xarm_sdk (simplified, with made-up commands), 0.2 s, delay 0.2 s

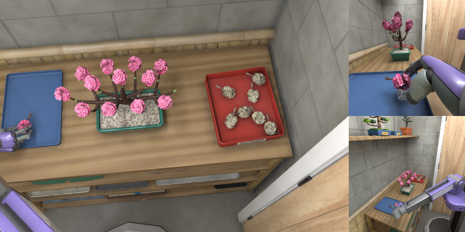R 670 123 803, 44 -59 -68, -59 -76 27, 41, tips 15 17 122, 24 71 123, 6 74 123, -8 28 66, -17 31 57. Base. Camera 9 -212 2053, 36 -15 -92, -39 -92 0
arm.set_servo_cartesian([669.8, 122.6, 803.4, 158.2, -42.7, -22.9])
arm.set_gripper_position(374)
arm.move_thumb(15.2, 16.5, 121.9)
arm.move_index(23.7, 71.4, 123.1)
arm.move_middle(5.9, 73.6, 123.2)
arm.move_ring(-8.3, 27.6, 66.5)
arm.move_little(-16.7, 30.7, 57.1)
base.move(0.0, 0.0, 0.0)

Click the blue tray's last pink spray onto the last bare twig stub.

arm.set_servo_cartesian([684.1, 106.1, 831.6, 158.6, -37.8, -23.7])
arm.set_gripper_position(242)
arm.move_thumb(16.5, 38.0, 116.9)
arm.move_index(22.5, 60.2, 121.2)
arm.move_middle(5.5, 61.4, 119.2)
arm.move_ring(-8.3, 27.7, 63.9)
arm.move_little(-16.4, 30.9, 57.3)
base.move(-0.1, 0.0, 0.0)
